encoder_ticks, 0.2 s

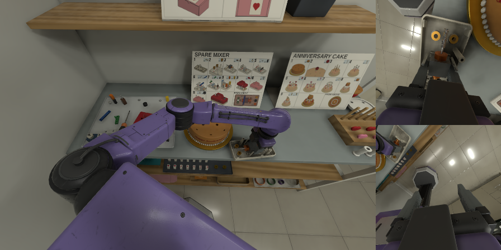R joints 163 74 57 118 8 -152 109, 341 -319 375, 0 0 -100, 0 -100 0, 94. L joints 76 -1 94 66 -72 -106 -133, 515 -85 41, 1 -2 -100, 80 61 0, 48. Torso joints 779. Base. Head 31 55. Camera 112 37 624, 49 29 -82, 52 -86 0
3902,2885,2693,3388,2140,323,3290,94,2912,2039,3123,2796,1233,846,533,48,779,0,0,2048,2401,2675

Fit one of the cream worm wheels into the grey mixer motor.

3903,2885,2693,3388,2140,323,3291,94,2911,2038,3122,2794,1234,846,532,48,779,0,0,2048,2400,2675
